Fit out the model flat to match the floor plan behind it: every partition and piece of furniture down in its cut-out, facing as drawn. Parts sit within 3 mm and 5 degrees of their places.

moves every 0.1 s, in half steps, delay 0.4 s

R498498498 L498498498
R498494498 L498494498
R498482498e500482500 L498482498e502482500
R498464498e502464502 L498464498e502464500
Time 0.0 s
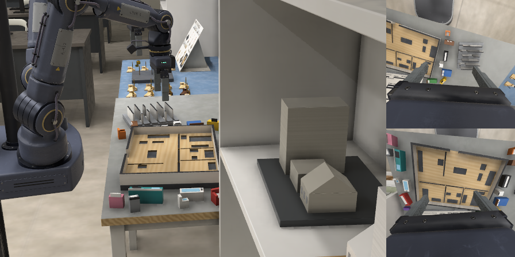C520 R475621665500600500475500597110e419538616 L449602744500600500475500597110e370538743

R498450498e500454500 L498450498e502454500
R498444498e500456500 L498442498e502456500
R500450500e500458500 L500450498e502458500
R500456500e502458502 L498458498e502458500
R498458498e502458502 L498460500e502458500
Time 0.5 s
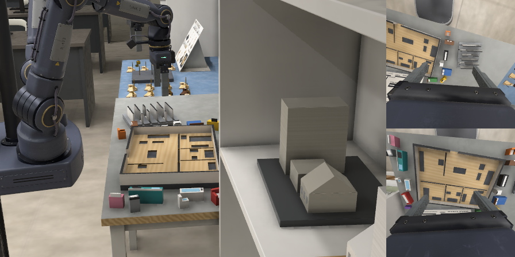C520 R475615665500600500475500597110e419532616 L449595744500600500475500597110e370532743

R498458498e500458500 L498456498e500458500
R498464498e502458502 L498464498e502458502
R498478498e503466504 L498476498e502466502
hold
hold
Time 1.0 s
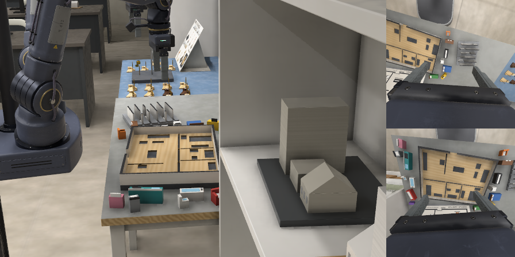C520 R475603665500600500475500597110e418521615 L449583744500600500475500597110e370521743

hold
hold
L498498498
B500499496
B500496485
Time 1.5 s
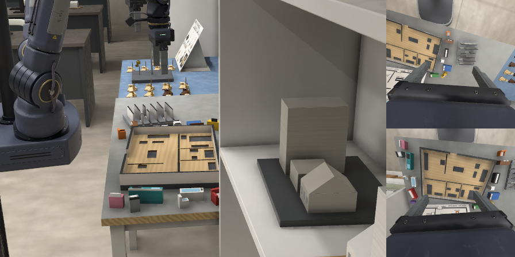C520 R475600665500600500475500597110e419517616 L449581744500600500475500597110e371517743

R500498498 B500492470
B500488456
B500485444
B500482434
B500480428
B500479424
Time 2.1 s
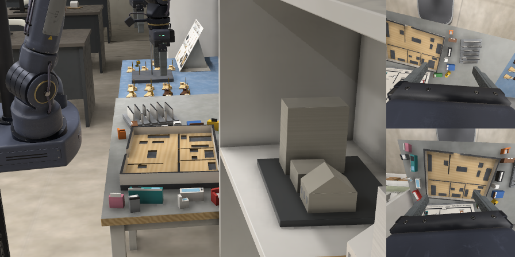C520 R475600657500600500481500598110e417517612 L454581737500600500481500598110e374517741

B500480426
B500481430
B500484438
B500486447
B500489460
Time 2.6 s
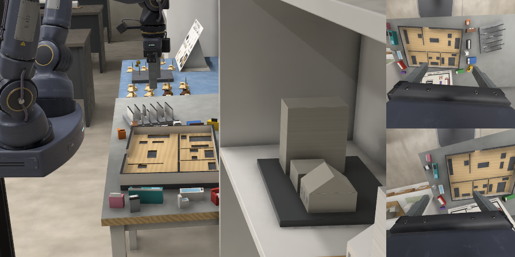C520 R472600615500600500508500600110e402517587 L473581698500600500508500600110e399517723

B500493476
B502498491
B510503499
B519507501
B521508500
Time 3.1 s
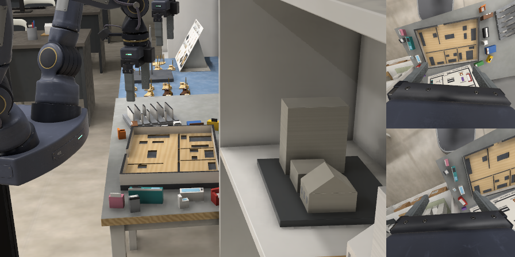C520 R464600592500600500524500597110e392517576 L479581674500600500524500597110e409517711

B513505500
hold
hold
hold
hold
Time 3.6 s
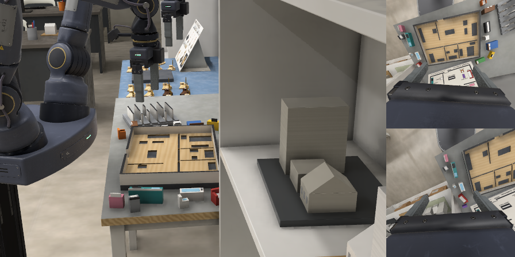C520 R471600592499600500525500597110e397517576 L487581674500600500525500597110e417517710

hold
hold
hold
R492498489 L491508506500498500500
R488498476 L484522515500496500500
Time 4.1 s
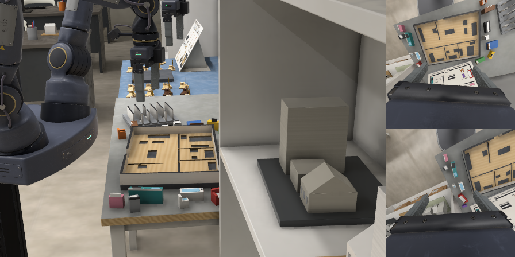C520 R471600592500600500525500597110e398517576 L487581674500600500525500597110e418517711

R478496451 L471540531500494500500
R468494432 L457556544500490500460
R461492411 L446572554500488500460
R458492404 L445578558500486498460
R455492398 L443582560500486498500
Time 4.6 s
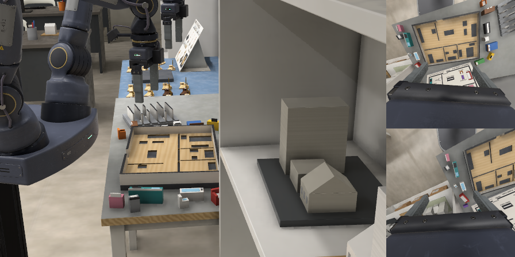C520 R469600587500600500525500597110e396516574 L484585677500600500523500597110e415517712

R455492400 L443582560500486500460
R455492400 L441582560500486500463
R457492402 L443580560502486500500
R457492400 L443580560502486500500
R457492400 L445580560500486500500
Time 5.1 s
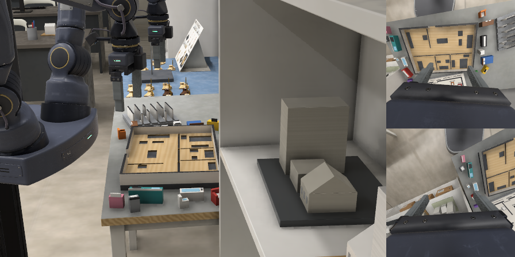C520 R458598562500600500525500597110e384516566 L470606692500600500511500599068e402517717

R455492400 L443582562500486500500
R455492402 L443582562500486500500
R458494406 L443582560500486500500
R463500413 L443580560502486500500
R470512432 L443582560502486500500
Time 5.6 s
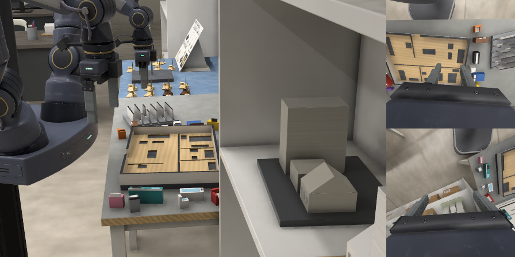C520 R447596536500600501525499597110e377517563 L456628708500600500498500600046e398517717

R478518455 L447580559500486500500
R488520478 L447580559500486500500
R497516494 L450576555502488500500
R498508500 L459570545502490500500
L467566536502492500500
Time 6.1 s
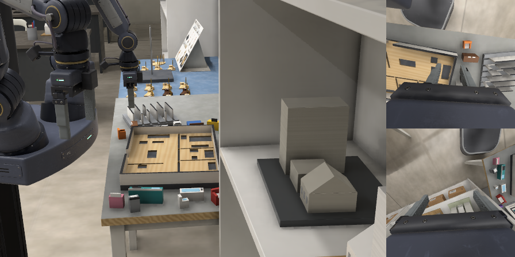C520 R439598516500600501525499597110e379517561 L441650723500600499485501599046e414518717

L481548521
L491530510500498500500
R498500500 L496512501
hold
L498500500
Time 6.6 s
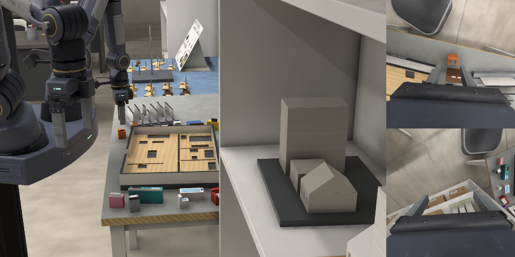C520 R439600515500600500525500597110e380518560 L432667733500600500477500597046e429529729

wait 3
L498498500
R496498501
hold
L498498500
hold
hold
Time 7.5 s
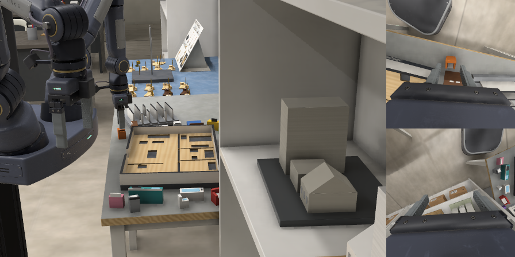C520 R439600515500600500525500597110e380518560 L432669734500600500477500597046e431533734

L498502500
L498506500500498500500
L498514498
L498524498500498500500
L498532500500498498500
L498536500
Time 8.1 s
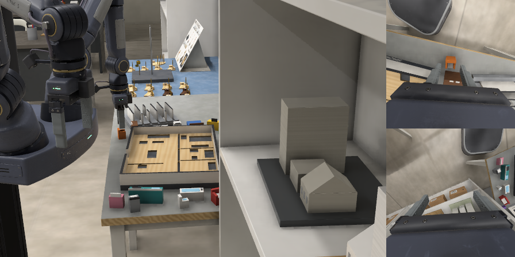C520 R439600515500600500525500597110e380518561 L432670734500600500477500597046e431533734

L498528500500498500500
L498518500
hold
L498502500
hold
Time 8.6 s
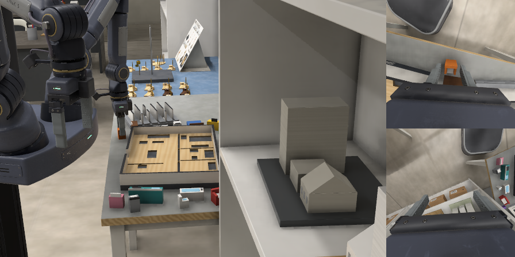C520 R439600515500600500525500597110e380518560 L432678734500600500475500597046e437541740

L498498500502500500460
L498498500502500500460
L498500498500500500460
hold
L498498500500500500468
hold
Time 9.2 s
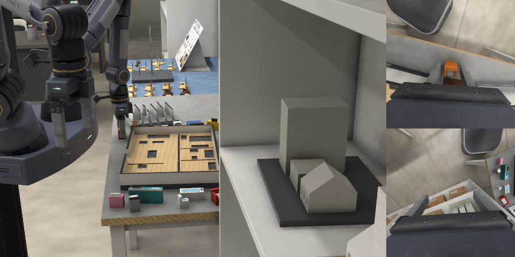C520 R439600515500600500525500597110e380518560 L432679734500600501474499597046e438542740

L498494500
L498484500
L498466500
L498444498
L502428498
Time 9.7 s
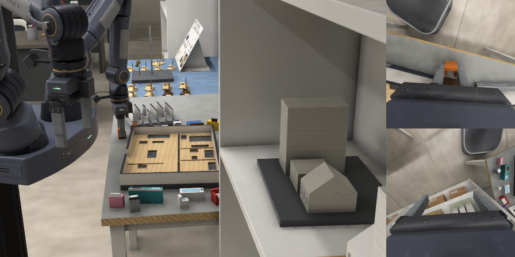C520 R439600515500600500525500597110e380518560 L432679734500600501474500597027e438542740

L508424499500502500500
L523434494498504500500
L547454490500508500500
R498498500 L568478485500512500500
L581496474500514500500
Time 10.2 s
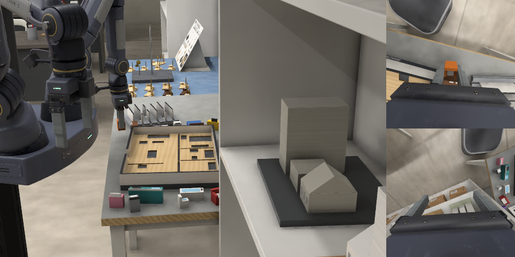C520 R439600515500600500525500597110e380518561 L432666734500600501475499597027e427527728

L576508455500514500500
L556512432500516500500
L533512416500516498500
L513514407498516498500
L504520414498514498500
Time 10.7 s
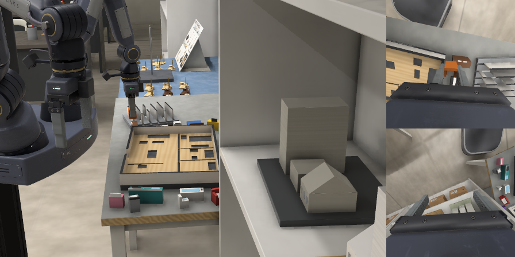C520 R438600515500600500525500597110e380518561 L448658729500600501483499599027e431524719

L501526435500510500500
L499528458
L499522482
L497514494
hold
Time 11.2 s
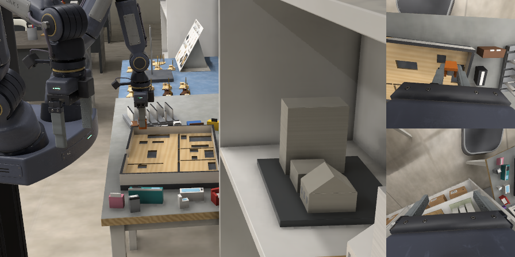C520 R438600515500600500525500597110e379518561 L454663707500600500497500600027e445527705

hold
hold
L498502502
L498504502
L500510502498502498500
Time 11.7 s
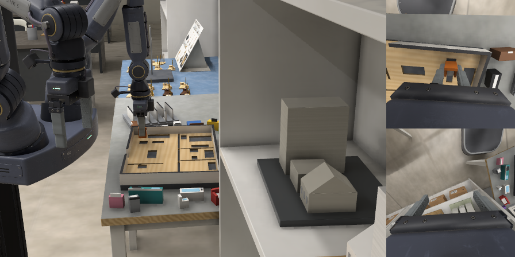C520 R438600515500600500525500597110e379518561 L454667703500600501498499600027e450530703

L500514502
L498516502
L498514500
L498512500
L498512500
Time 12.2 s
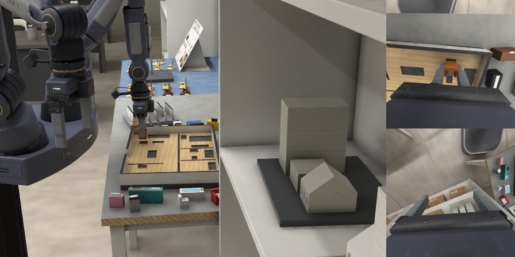C520 R438600515500600500525500597110e379518561 L454669704501600500499500600027e452532704

L498512500
L498512500
hold
hold
hold
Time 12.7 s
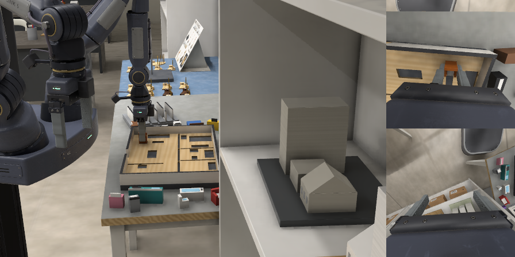C520 R438600515500600500525500597110e379518561 L454673704501600500499500600027e456536705

L498502502
L498504502500500500514
L498504500500500500511
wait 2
L498500502
L498486502
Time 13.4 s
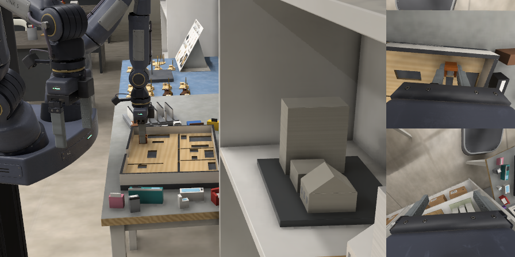C520 R438600515500600500525500597110e379518561 L454674704501600500499500600027e457537705

L498474500
L498456500
L499446506
L506444521500498500500
L512456538500494500510
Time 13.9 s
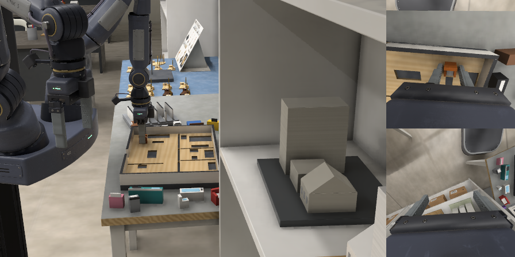C520 R438600515500600500525500597110e379518561 L454672704501600500499500600038e455535705

L520478561500490500500e467488532
L528496583500488502500e489506542
L532508596500486502500
L533514598500486500500
L532518592502488498500
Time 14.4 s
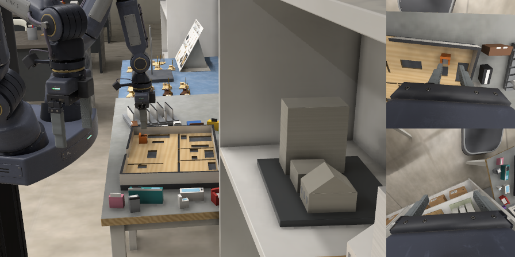C520 R438600515500600500525500597110e379518560 L457661711501600499495501600042e440526710

L528522585502488500500
L521526567500490500500
L514528546500494500500
L506524523
L503516508
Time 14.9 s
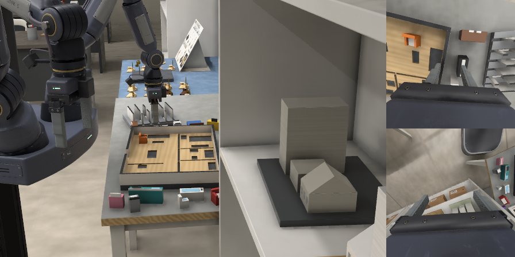C520 R438600515500600500525500597110e379518560 L465664733500600500485500599048e441531720

L500508500
hold
hold
hold
L498500500
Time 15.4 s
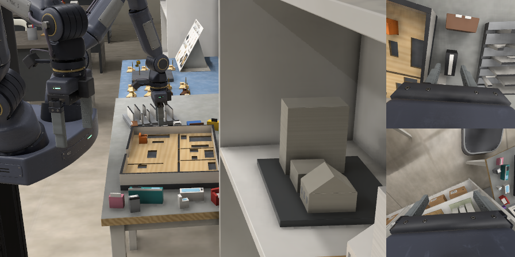C520 R438600515500600500525500597110e379518561 L468670742500600500481500598048e446538727

L498504500
L498512500500502500500
L498520500500504500500
L496526501
L496528501
L498522498
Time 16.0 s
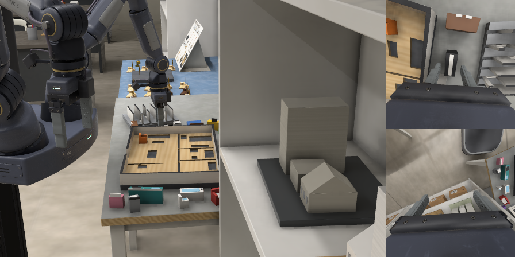C520 R438600515500600500525500597110e379518561 L468671741500600500481500598048e446538727

L498514498500502498460
L498506500500502498460
L498502500500500500460
L500498500500500500460
L498498500500500500470
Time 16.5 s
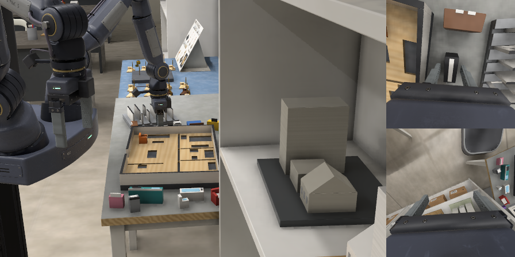C520 R439600515500600500525500597110e379518561 L467678741500600500483500599048e450543730

L498498500
hold
L498488500
L498474500
L498452500
L498434498
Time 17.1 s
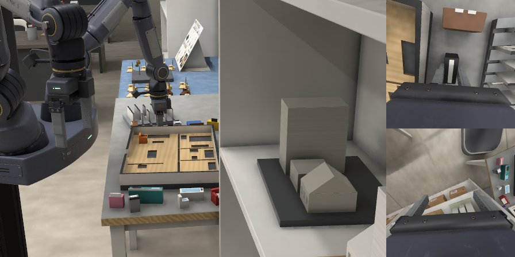C520 R438600515500600500525500597110e379518561 L467678741500600500483500599029e450544730

L499424494500504500500
L498424486500510500500
L497440468500524500500
L495464448500538500500
L494486430500552502500
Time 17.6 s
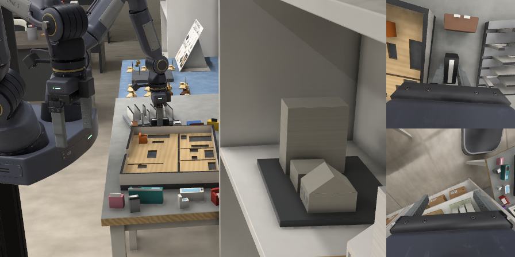C520 R438600515500600500525500597110e379518561 L467667741501600500483500599029e442534726

L494500418500560500500
L493506412500566500500
L493506412500566500500
L493504412500566500500
L493506412500566500500
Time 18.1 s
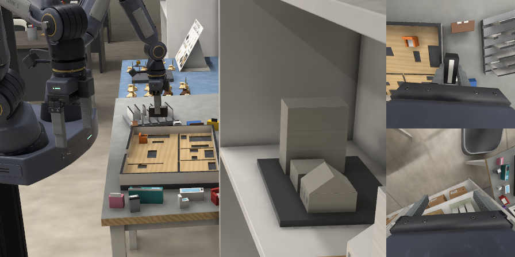C520 R439600515500600500525500597110e380518561 L467656729500600500515500599029e436527719

L494506414498564500500
L493506412498566500500
L493506412500566500500
L494506414500564500500
L494508416500562500500
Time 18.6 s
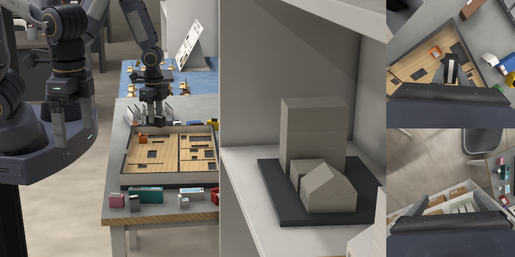C520 R438600515500600500525500597110e379518561 L466658706500600501569499573029e440526711

L495512424498558500500
L494520438498548500500
L495524458498532498500
L496524478500518498500
L499518494
